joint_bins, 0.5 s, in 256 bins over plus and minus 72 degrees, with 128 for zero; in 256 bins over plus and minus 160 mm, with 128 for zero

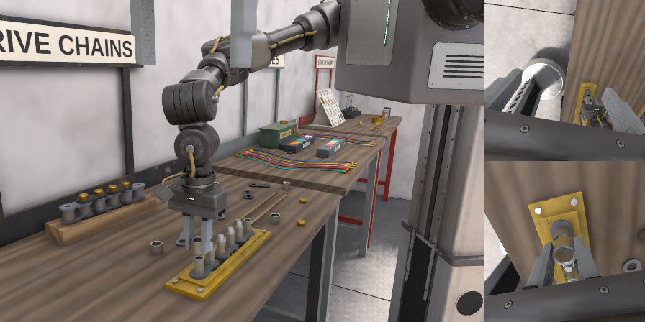R joints 72 -13 -105 60 -72 -10 108, 473 66 84, 0 -1 -100, 83 -55 0, 27. L joints 140 43 -136 109 -71 30 -164, 480 381 448, 0 0 -100, 77 -64 0, 110. Torso joints 932. Base. Camera 470 760 440, -11 -96 -25, -99 11 3

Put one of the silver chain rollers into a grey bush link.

127 127 126 125 130 129 127 1 128 128 128 128 128 128 128 255 128 128 128 128
